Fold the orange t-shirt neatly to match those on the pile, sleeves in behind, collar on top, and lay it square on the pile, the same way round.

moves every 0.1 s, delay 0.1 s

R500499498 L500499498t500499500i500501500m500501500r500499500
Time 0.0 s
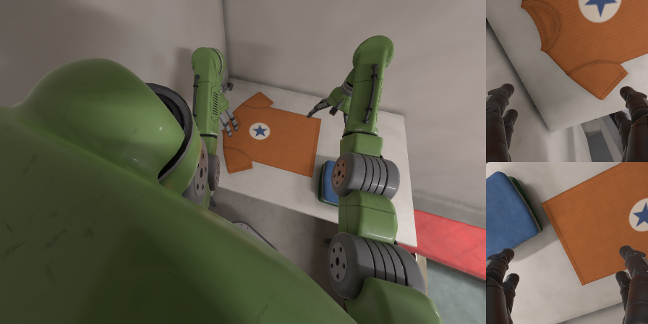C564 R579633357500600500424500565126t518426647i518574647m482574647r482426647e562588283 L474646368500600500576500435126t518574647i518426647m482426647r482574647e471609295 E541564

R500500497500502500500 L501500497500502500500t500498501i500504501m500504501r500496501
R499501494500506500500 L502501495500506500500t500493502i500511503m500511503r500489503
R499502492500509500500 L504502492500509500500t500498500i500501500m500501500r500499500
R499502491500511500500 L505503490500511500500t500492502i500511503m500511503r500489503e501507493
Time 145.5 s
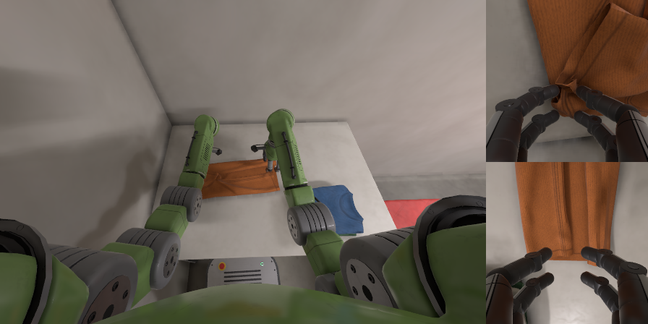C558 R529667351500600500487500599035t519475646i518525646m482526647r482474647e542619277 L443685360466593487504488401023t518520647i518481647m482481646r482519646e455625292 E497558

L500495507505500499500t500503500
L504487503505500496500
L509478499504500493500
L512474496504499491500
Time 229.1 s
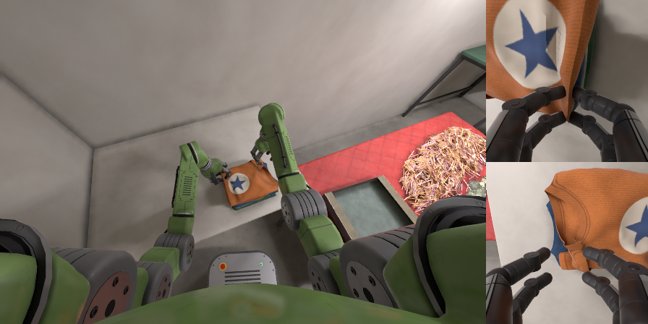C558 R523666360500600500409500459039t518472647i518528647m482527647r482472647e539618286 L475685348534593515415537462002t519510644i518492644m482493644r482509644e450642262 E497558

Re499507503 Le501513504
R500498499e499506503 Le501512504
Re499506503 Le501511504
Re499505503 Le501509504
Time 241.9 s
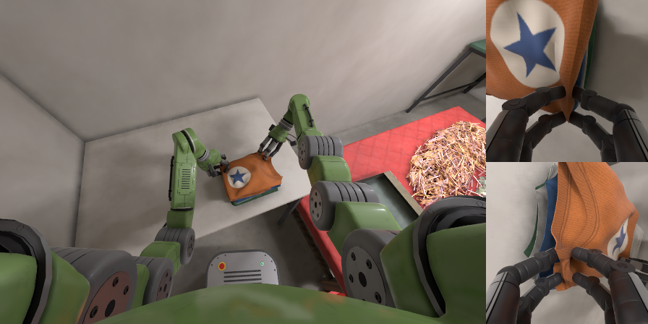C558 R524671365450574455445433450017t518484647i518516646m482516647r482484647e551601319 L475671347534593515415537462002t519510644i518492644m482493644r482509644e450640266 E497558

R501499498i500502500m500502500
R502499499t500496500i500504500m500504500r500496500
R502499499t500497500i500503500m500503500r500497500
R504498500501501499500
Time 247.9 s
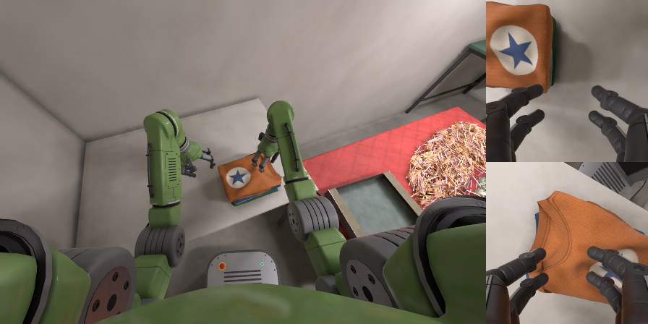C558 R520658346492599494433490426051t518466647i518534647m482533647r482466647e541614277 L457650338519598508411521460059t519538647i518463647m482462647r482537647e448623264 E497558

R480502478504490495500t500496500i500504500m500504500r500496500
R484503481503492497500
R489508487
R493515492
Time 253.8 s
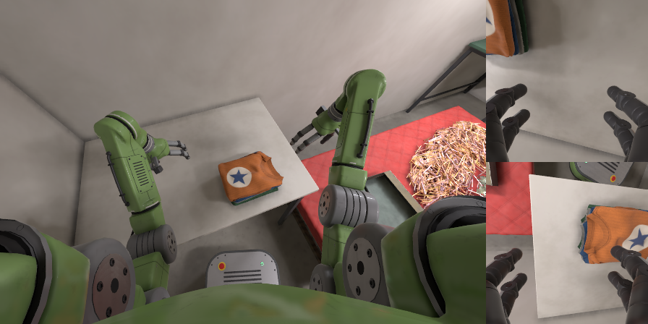C558 R560631354477597507413483453110t518436647i518563647m482563647r482437647e556599280 L431643342514595528409523465100t519558646i518442647m482442647r482558647e442625263 E497558

done
